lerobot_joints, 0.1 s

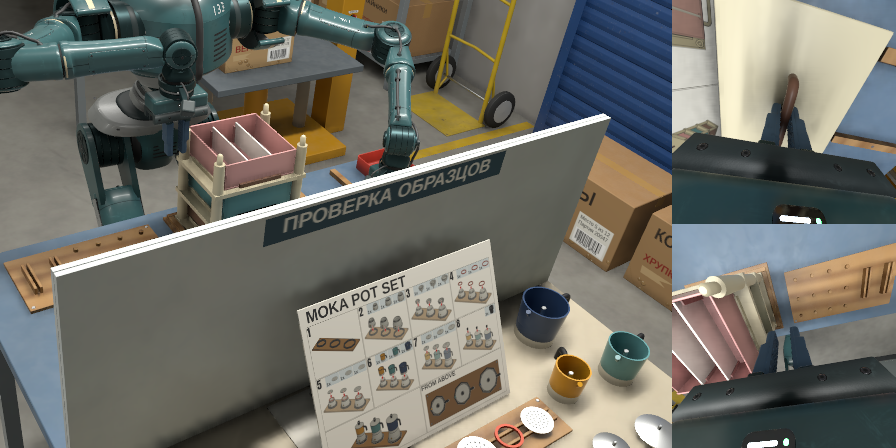R joints 105 47 -89 122 -75 94 -104, 358 -154 244, 0 0 -100, 0 -100 0, 18. L joints 86 48 -107 83 90 -70 -54, 514 300 36, 0 0 -100, -100 -1 0, 11. Torso joints 358. Base. Camera 1571 -776 1067, -61 54 -58, 58 80 14
{"right_j1.pos": 104.8, "right_j2.pos": 46.7, "right_j3.pos": -89.0, "right_j4.pos": 122.4, "right_j5.pos": -74.8, "right_j6.pos": 94.3, "right_j7.pos": -103.8, "right_grip.pos": 16, "left_j1.pos": 86.4, "left_j2.pos": 47.9, "left_j3.pos": -106.9, "left_j4.pos": 82.9, "left_j5.pos": 89.7, "left_j6.pos": -70.2, "left_j7.pos": -54.2, "left_grip.pos": 10, "t1.pos": 358.0, "forward.pos": 0.0, "left.pos": 0.0, "turn_left.pos": 0.0}

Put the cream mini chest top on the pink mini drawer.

{"right_j1.pos": 102.2, "right_j2.pos": 56.6, "right_j3.pos": -90.9, "right_j4.pos": 125.4, "right_j5.pos": -79.0, "right_j6.pos": 93.7, "right_j7.pos": -111.1, "right_grip.pos": 16, "left_j1.pos": 87.9, "left_j2.pos": 48.6, "left_j3.pos": -106.4, "left_j4.pos": 84.1, "left_j5.pos": 90.0, "left_j6.pos": -71.9, "left_j7.pos": -53.8, "left_grip.pos": 6, "t1.pos": 357.9, "forward.pos": -0.1, "left.pos": 0.0, "turn_left.pos": 0.0}
